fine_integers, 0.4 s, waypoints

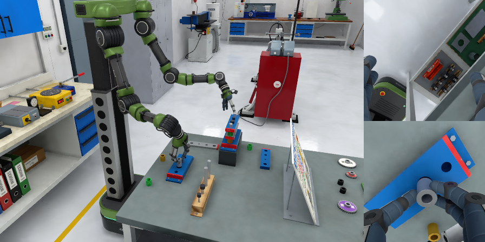R 532 -400 938, -2 -4 -100, -56 -83 4, 16, tips 0 -16 145, 12 16 146, -12 18 147. L 692 225 981, 24 -3 -97, 58 -80 17, 126, tips 0 75 145, 12 -74 147, -12 -74 147. Base. Camera 943 -1575 1760, -29 85 -43, 95 31 -1
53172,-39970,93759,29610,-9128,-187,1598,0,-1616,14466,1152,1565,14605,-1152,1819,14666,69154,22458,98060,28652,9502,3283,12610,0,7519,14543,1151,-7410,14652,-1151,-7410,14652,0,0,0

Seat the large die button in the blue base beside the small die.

52660,-39719,93538,29046,-9002,1975,129,0,-16,13866,1151,89,14024,-1151,19,13966,69231,22420,98015,28653,9501,3265,12610,0,7520,14542,1152,-7410,14652,-1151,-7410,14652,5,-7,2
